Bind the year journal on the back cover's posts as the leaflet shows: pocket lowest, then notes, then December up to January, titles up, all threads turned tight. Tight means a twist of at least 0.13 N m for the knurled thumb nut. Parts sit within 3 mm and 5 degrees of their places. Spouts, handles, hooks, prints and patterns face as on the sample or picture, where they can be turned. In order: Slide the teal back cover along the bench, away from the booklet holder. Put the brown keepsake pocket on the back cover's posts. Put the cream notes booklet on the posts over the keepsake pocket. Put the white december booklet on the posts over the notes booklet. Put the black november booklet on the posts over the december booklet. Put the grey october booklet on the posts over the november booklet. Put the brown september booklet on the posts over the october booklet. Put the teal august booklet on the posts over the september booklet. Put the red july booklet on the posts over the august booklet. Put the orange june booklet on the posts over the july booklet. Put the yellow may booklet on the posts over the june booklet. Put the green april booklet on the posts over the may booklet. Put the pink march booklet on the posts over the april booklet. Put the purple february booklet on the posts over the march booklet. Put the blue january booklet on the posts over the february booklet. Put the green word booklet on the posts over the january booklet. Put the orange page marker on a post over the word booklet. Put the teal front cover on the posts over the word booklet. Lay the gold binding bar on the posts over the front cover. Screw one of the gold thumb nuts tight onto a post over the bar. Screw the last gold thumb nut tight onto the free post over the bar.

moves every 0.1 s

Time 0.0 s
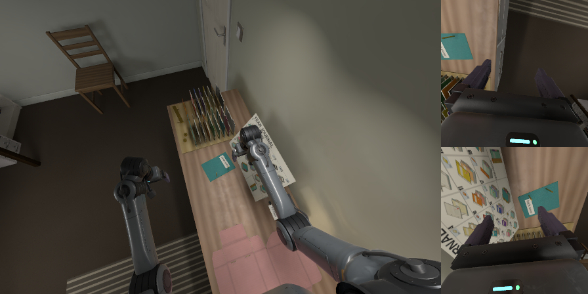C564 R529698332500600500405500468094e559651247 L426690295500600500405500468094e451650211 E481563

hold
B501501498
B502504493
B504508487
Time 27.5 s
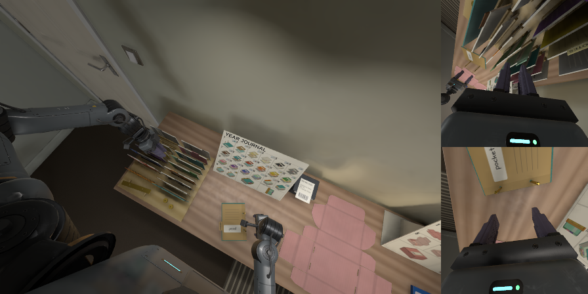C568 R545725234496600500501500600071e527647150 L428693319535591477493527596021e368579293 E529568

L462503547516524514500
L465512542516526514500
L473523535515527512500
L480531528514525511500
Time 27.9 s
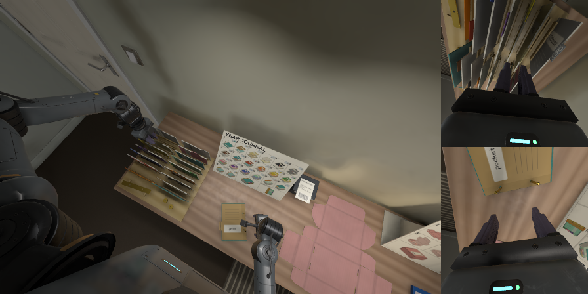C568 R545725235496600500501500600071e527647150 L413698338510599491527506596021e373581298 E529568

L487536517510518509500
L494538509506511505500
L499539504503505502500
L500537502e519519509
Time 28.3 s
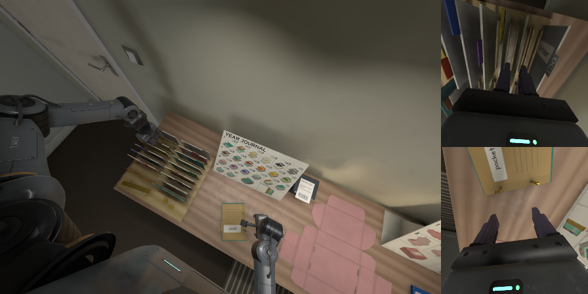C568 R545725235496600500501500600071e527647150 L409714343500600499545500589021e380588302 E529568

L500532500e517517508
L501526500
L500519500
L500512500
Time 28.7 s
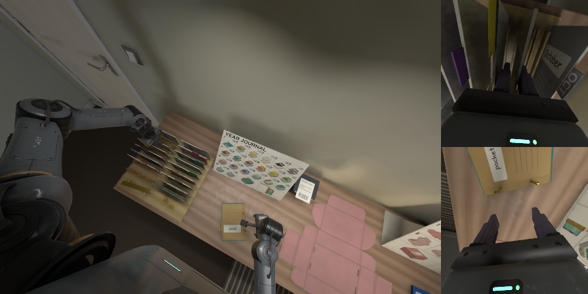C568 R545724235496600500501500600071e528646150 L409725343500600500545500589021e387595305 E529568

L500506501
hold
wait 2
L500500500500500500493
hold
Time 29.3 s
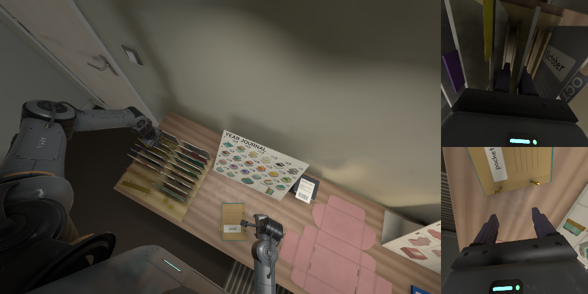C568 R545724235496600500501500600071e528647150 L409727343500600500545500589021e388596305 E529568

hold
hold
L500500500500500500495
hold
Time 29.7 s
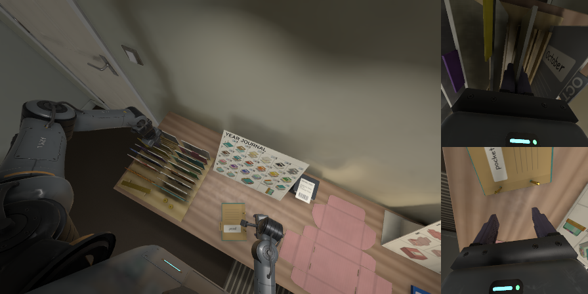C568 R545724235496600500501500600071e528647150 L409727343500600500545500589008e388596305 E529568

L500500500500500500497
hold
hold
hold
L500496500
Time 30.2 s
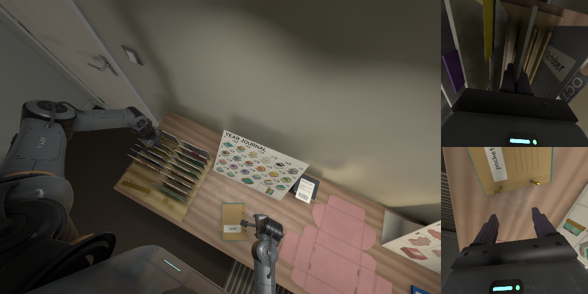C568 R545724235496600500501500600071e528647150 L409727343500600500545500589008e388596305 E529568

L500489500
L500478500
L500465500
L500453501
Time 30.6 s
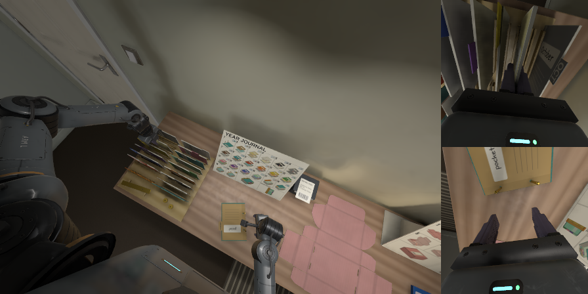C568 R545724235496600500501500600071e527647150 L409714343500600500545500589008e382590303 E529568

L500444501
L502442498499499499500
L507445494497496498500
L517452487493492495500
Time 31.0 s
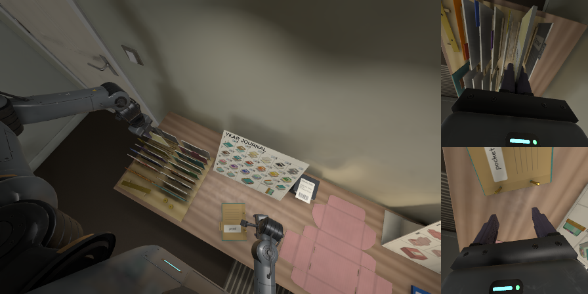C568 R545724235496600500501500600071e527647150 L412690341503600498541501591008e372578297 E529568

L528460478489487491500
L537469470486482488500
L545478464483479486500
L550488462482480487500
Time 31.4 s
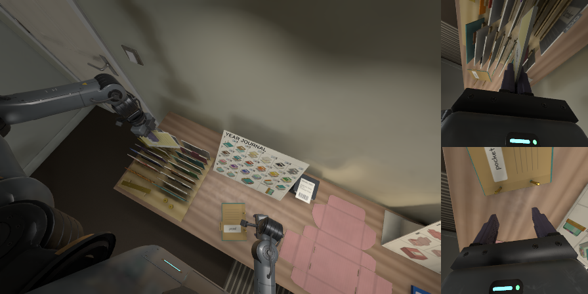C568 R545724235496600500501500600071e528647150 L429677327524595480516516597008e368575294 E529568

L551497461483482488500e503501504
L552504461485483489500
L551508461486485491500
L551512460486486491500
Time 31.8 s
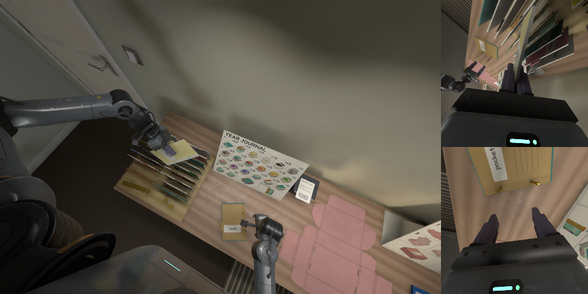C568 R545725235496600500501500600071e528647150 L451679310543585469497536593008e370577295 E529568

L551512461487486491500
L550512461487487491500
L551512461487488491500
L551512461487487491500
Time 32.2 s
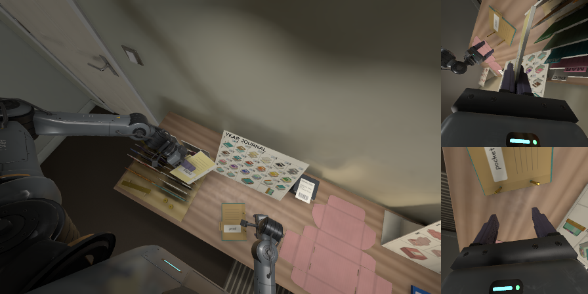C568 R545725235496600500501500600071e528647150 L473685293560571463485555582008e375585298 E529568

L550512462486487492500e518527507
L546514461486486492500e519529505
L541518459485484492500
L532523456483481492500
